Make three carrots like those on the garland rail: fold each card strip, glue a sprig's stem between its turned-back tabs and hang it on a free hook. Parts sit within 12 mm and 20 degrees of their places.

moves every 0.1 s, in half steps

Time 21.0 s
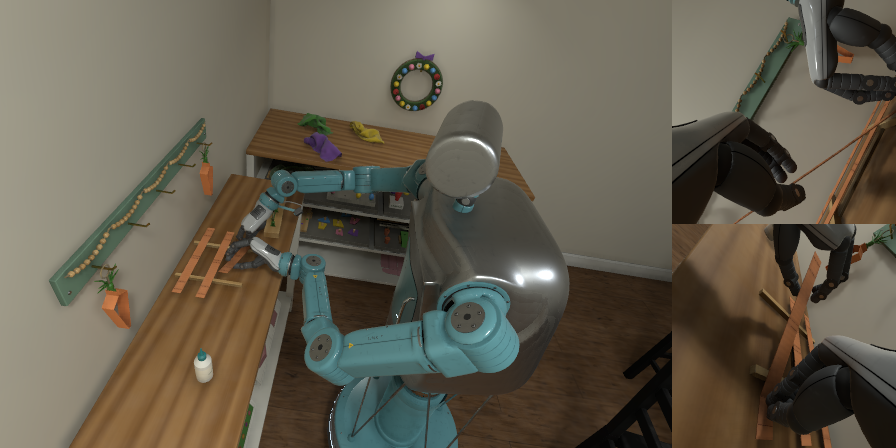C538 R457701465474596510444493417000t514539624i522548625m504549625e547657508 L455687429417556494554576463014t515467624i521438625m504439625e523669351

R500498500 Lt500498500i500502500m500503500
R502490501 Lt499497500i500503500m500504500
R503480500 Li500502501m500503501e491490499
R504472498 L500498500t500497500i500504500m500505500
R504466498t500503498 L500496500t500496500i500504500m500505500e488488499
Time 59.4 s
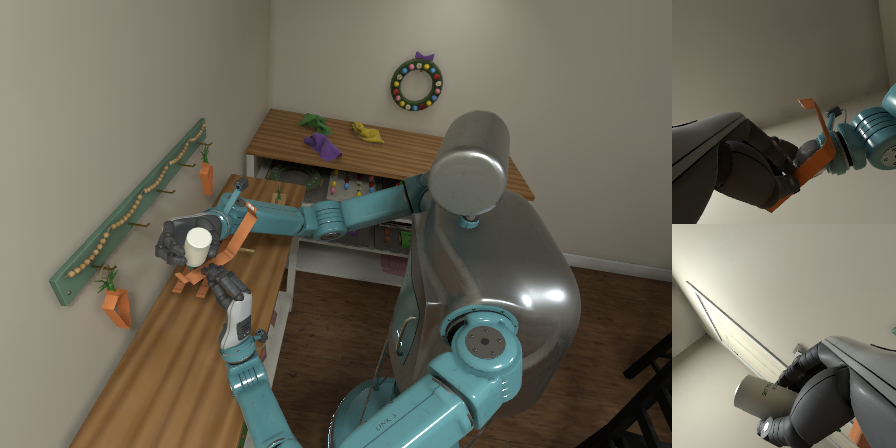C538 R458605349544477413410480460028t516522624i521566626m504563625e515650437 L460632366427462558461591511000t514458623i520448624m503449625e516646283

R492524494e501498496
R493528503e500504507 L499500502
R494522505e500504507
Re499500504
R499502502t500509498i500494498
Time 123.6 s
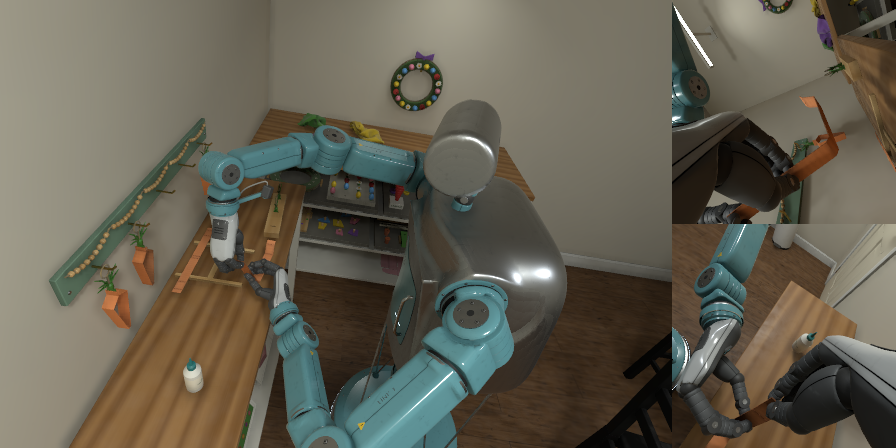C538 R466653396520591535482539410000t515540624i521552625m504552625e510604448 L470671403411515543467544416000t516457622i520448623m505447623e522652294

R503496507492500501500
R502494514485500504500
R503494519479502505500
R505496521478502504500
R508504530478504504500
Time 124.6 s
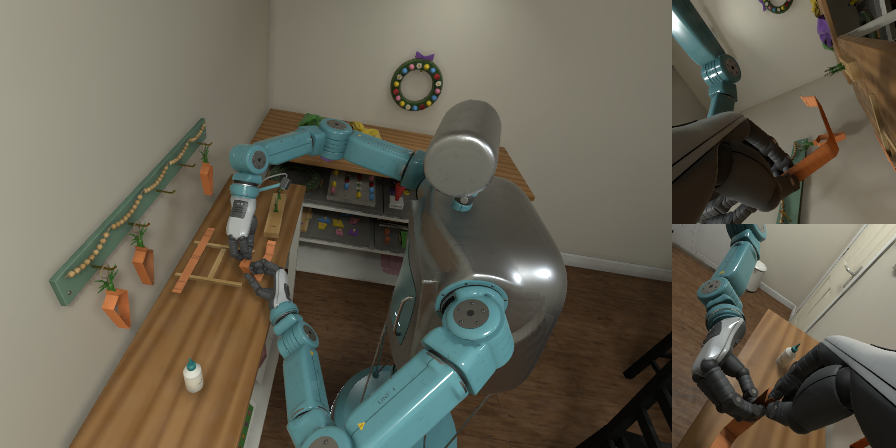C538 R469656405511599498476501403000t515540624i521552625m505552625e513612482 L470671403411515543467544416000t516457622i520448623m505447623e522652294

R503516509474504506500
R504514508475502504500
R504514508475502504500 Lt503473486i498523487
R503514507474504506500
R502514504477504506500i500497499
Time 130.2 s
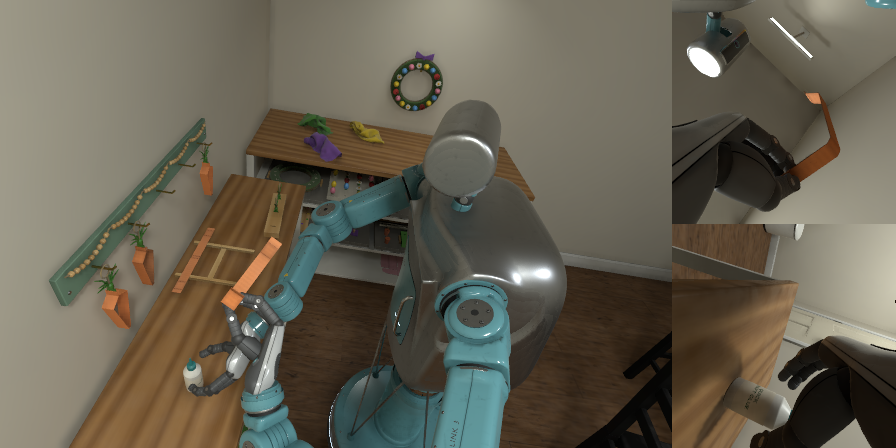C538 R454691349412547491510500400064t515507624i522586625m504587625e519655443 L474624342422457545438556445000t516457622i522448624m505447624e548629265

R469524495t500503500i499497500m500497500
R481514499t500505500i499495500m500495500
Rt500505500i500495500m500495500
R500500500t500505500i500495500m500495500 Lt505473485
Rt500504500i500495500m500495500
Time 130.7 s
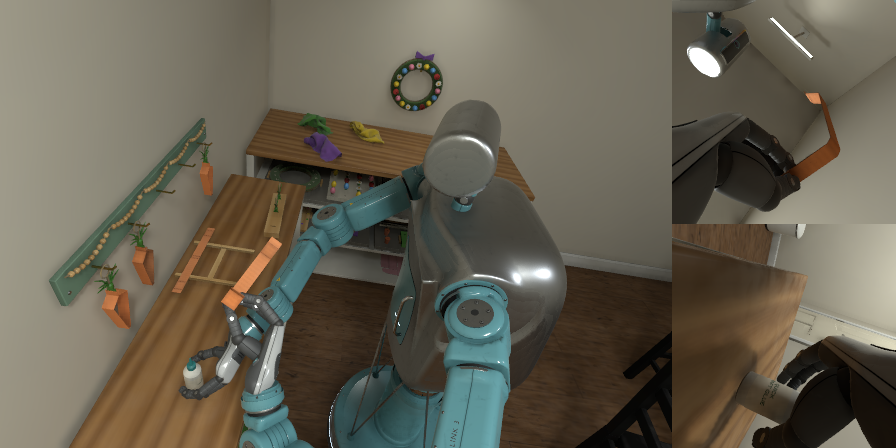C538 R450695348412547491510500401053t515512624i521580625m504581625e520655440 L474624342422457545438556445000t516457622i522448624m505447624e548629265

Rt500504500i500495500m500495500
Rt500504500i500495500m500495500
Rt500504500i500495500m500495500
Rt500504500i500495500m500495500
Rt500504500i500495500m500495500
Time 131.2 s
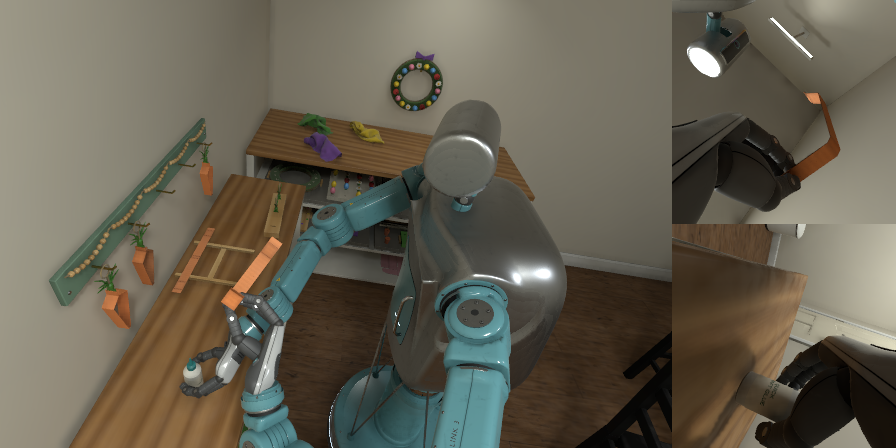C538 R450695348412547491510500400041t515518624i521573625m504574625e520655440 L474624342422457545438556445000t517457622i522448624m505447624e548629265

Rt500504500i500495500m500495500
Rt500504500i500495500m500495500
Rt500504500i500495500m500495500
Rt499500500i501500500m500495500
Ri500501500m500495500
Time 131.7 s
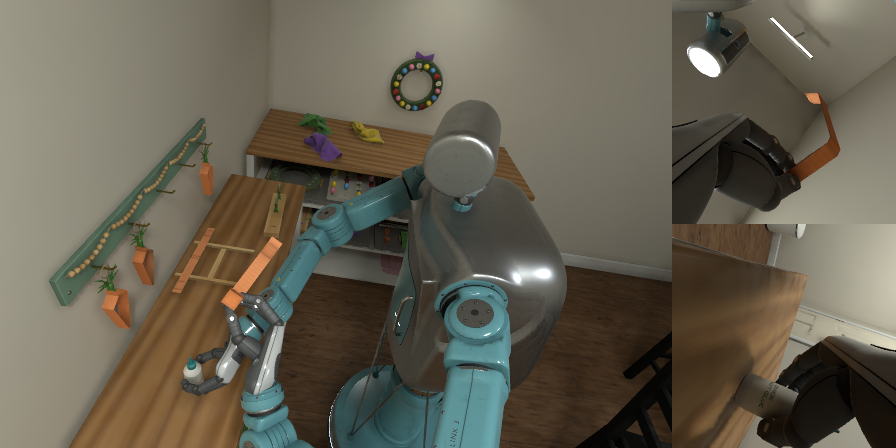C538 R450695348412547491510500400030t515521625i521568626m505566625e520655440 L474624342422457545438556445000t517457622i522448624m505447624e548629265

Rm500495500
Rt500505499i500496499m500500499
Rt501509499i500494499m500500499
hold
Rm500498499
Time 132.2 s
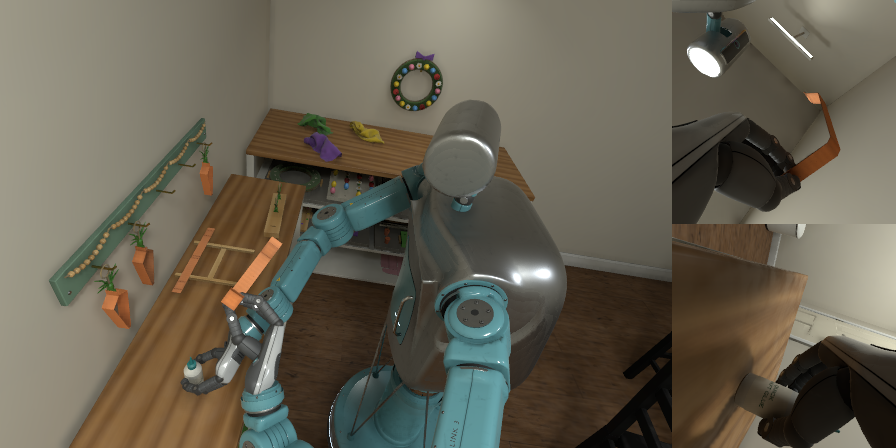C538 R450695348412547491510500400029t515522624i521567625m504565625e520655440 L474624342422457545438556445000t517457622i522448624m505447624e548629265

hold
hold
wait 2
R500496500
R504470501
R507438505497502498500
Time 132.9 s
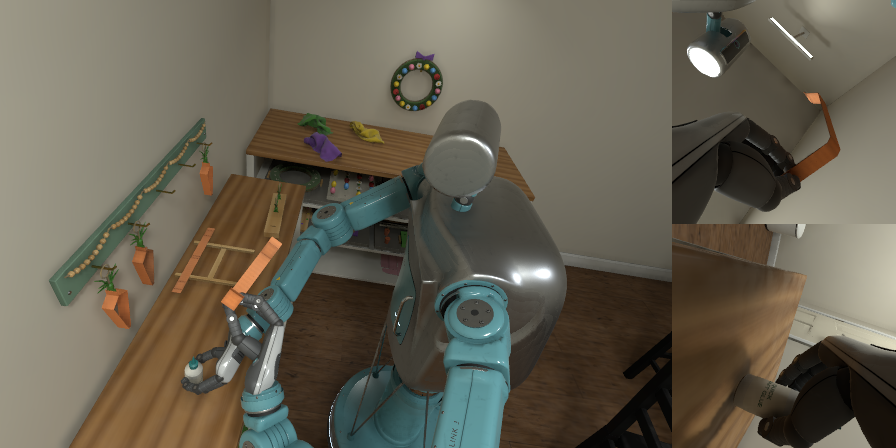C538 R450693348412547491510500400028t515522625i521567626m504564625e519654440 L474624342422457545438556445000t517457622i522448624m505447624e548629265

R507408515491502491500i499495499
R505398528487504484500t500507499i499494499
R500402546478506472500t500508498e470442567
R495414560471508465500i500494498
R491424569467510460500
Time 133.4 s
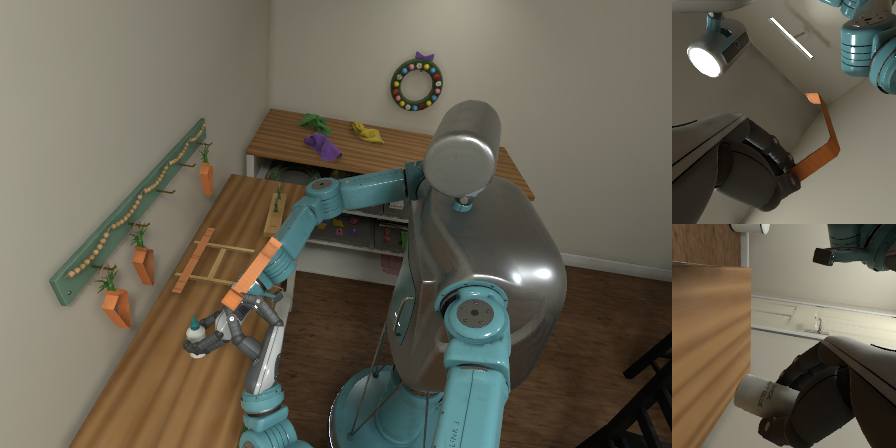C538 R451669357421560487504483401028t515523624i521567626m504564625e512642455 L474624342422457545438556445000t517457622i522448624m505447624e548629265

R491432569465510459500
R491436565465510456500
R493438563465510456500
R496440561467510457500
R500442556469510457500
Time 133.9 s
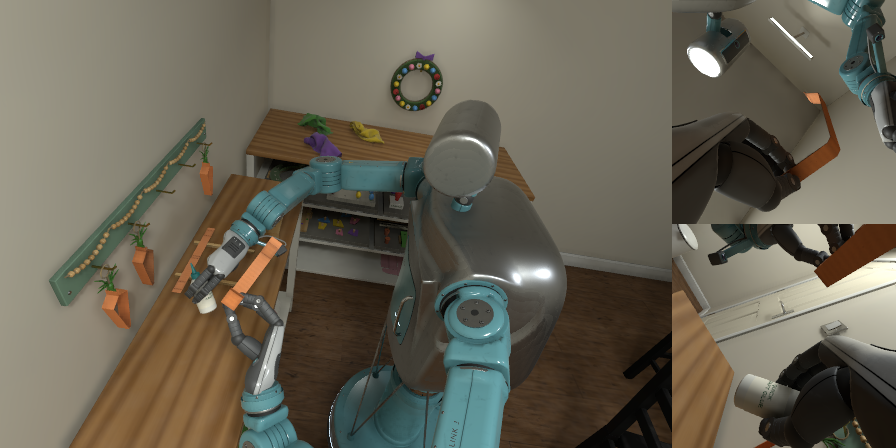C538 R451654374447579471483456412028t515523624i521567625m504564625e512634473 L474624342422457545438556445000t517457622i522448624m505447624e548629265

R501444552470510455500
R503448548470510455500
R507452546469510454500e511488537
R509454543472510453500t502508499
R511454540472510453500
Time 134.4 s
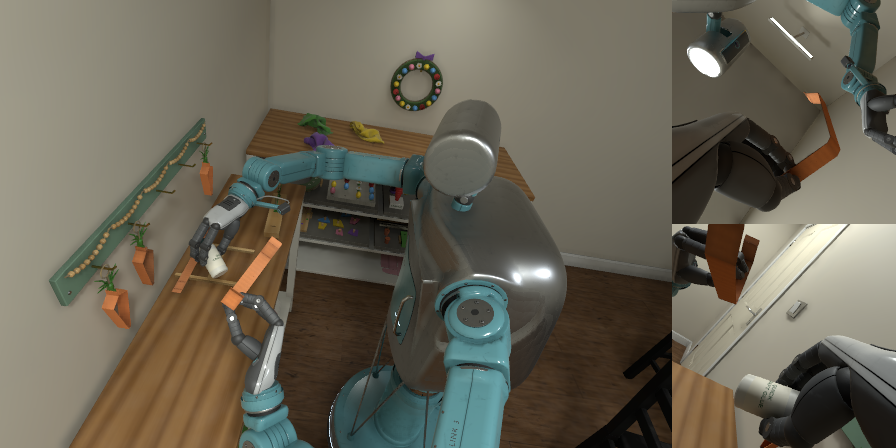C538 R453641384474585454458447426028t514523624i521567625m504564625e515630483 L474624342422457545438556445000t517457622i522448624m505447624e548629265

R512456535473510452500
R515460530474508453500
R518462527474508453500
R523464523476508451500
R524466522476508451500 L499502504
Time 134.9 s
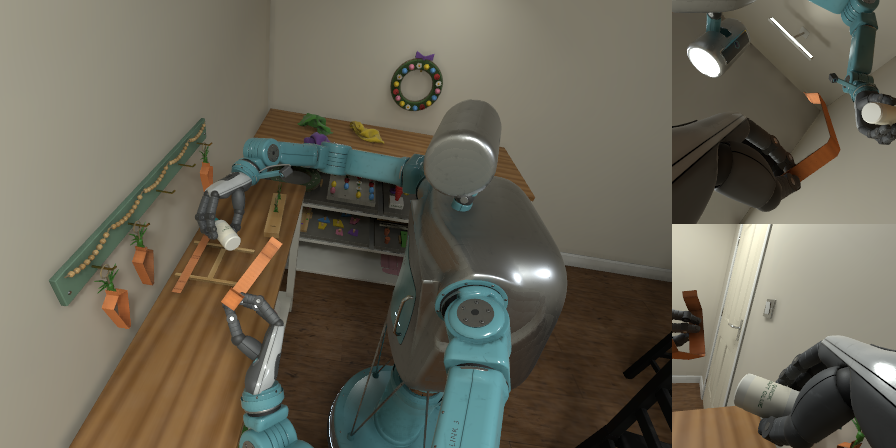C538 R459629392507574433429457444028t515523624i521567625m504564625e517630488 L474624342422457545438556445000t517457622i522448624m505447624e548629265

R527468517477508450500e510494521 L494512523503500500500
R530470513478508451500e510494521 L488524545504500498500e460518519
R530472509478506451500e511496520 L484536569505500496500
R534474504478506451500 L480540581505500496500
R539476500479506449500 L479544586505500496500
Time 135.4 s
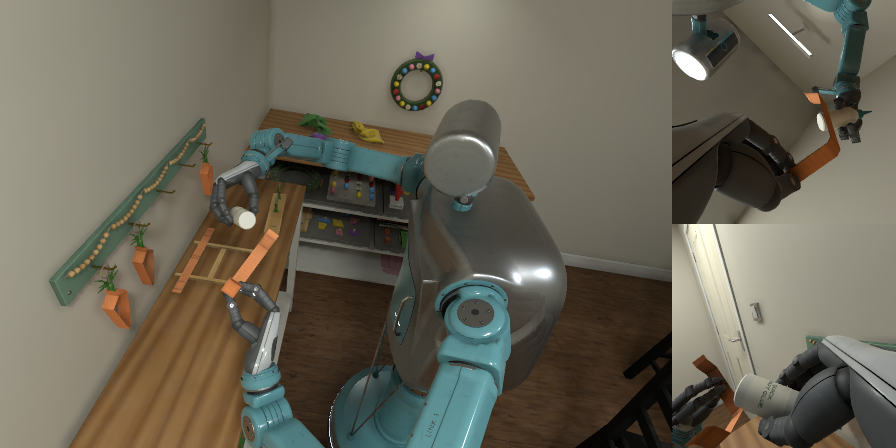C538 R468621395531550419412483456028t515523624i521567625m504564625e520630494 L471630354421457544439559447000t517457622i522448624m505447624e538634271

R541478497479504449500 L480544584505500496500
R543480494479504449500 L483540573505500496500
R545482492481504450500 L487530557504500498500
R541486490485502455500 L494516533
R535490488488502462500 L499506512
